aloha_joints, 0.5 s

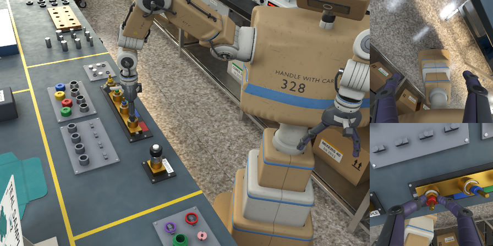R joints -30 142 -79 123 25 14 -93, 85 -590 64, -1 0 -100, -95 -32 1, 17, tips 0 -16 145, 0 17 146. L joints 121 -2 -89 105 -81 29 -70, 282 31 193, 0 0 -100, 0 -100 0, 126, tips 0 75 146, 0 -74 147. Torso joints 502. Base. Camera 1032 -276 828, -77 -10 -63, -16 99 4
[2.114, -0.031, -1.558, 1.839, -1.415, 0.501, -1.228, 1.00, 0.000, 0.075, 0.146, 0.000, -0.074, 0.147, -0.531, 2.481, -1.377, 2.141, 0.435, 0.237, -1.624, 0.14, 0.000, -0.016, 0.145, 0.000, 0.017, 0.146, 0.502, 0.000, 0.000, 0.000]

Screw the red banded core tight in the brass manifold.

[2.117, -0.029, -1.557, 1.837, -1.416, 0.503, -1.231, 1.00, 0.000, 0.075, 0.146, 0.000, -0.074, 0.147, -0.420, 2.472, -1.358, 2.153, 0.310, 0.235, -0.484, 0.02, 0.000, -0.005, 0.141, 0.000, -0.001, 0.139, 0.500, 0.000, 0.000, 0.000]
